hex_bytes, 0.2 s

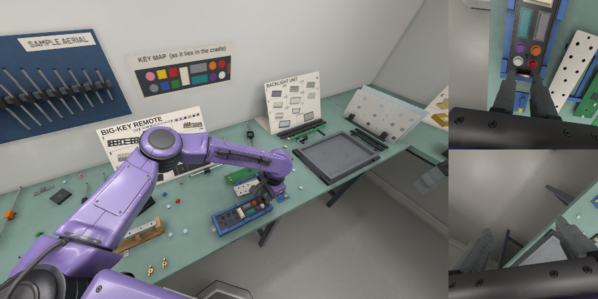R 537 356 207, -1 100 0, -97 0 24, 94. L 165 598 325, 0 100 0, -43 0 90, 25. Base. Head 14 46. Camera 1520, 0 72 70, 100 0 0

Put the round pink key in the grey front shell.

8008008008008008000009DA88B78780C7E077CC44800800800800800
